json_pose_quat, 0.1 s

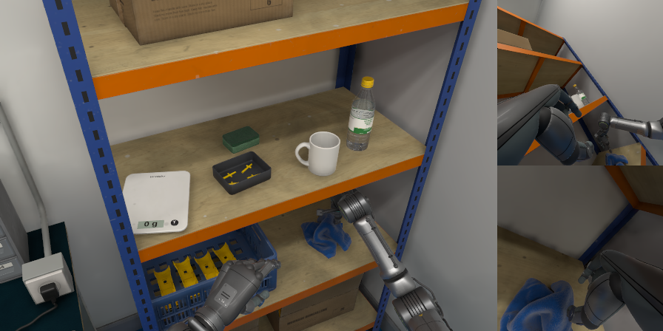R 828 -480 631, 21 -15 -97, 87 -43 26, 32, tips 18 21 148, 18 90 150, 7 52 89, -12 48 79, -25 47 71. L 509 -43 894, 33 -75 -57, -24 51 -82, 35, tips 18 -19 148, 18 -92 149, 7 -52 89, -12 -48 79, -25 -46 71. Camera -6 252 1682, 71 -34 -62, -45 -89 -2
{"right": {"position": [0.828, -0.480, 0.631], "rotation": [0.120, 0.843, 0.521, 0.052], "gripper": 0.032, "thumb": [0.018, 0.021, 0.148], "index": [0.018, 0.090, 0.150], "middle": [0.007, 0.052, 0.089], "ring": [-0.012, 0.048, 0.079], "little": [-0.025, 0.047, 0.071]}, "left": {"position": [0.509, -0.043, 0.894], "rotation": [0.093, -0.187, 0.865, -0.457], "gripper": 0.035, "thumb": [0.018, -0.019, 0.148], "index": [0.018, -0.092, 0.149], "middle": [0.007, -0.052, 0.089], "ring": [-0.012, -0.048, 0.079], "little": [-0.025, -0.046, 0.071]}}

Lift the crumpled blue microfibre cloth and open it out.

{"right": {"position": [0.852, -0.477, 0.607], "rotation": [0.084, 0.801, 0.590, 0.058], "thumb": [0.018, 0.022, 0.148], "middle": [0.008, 0.052, 0.089]}, "left": {"index": [0.018, -0.092, 0.150], "ring": [-0.012, -0.049, 0.079]}}
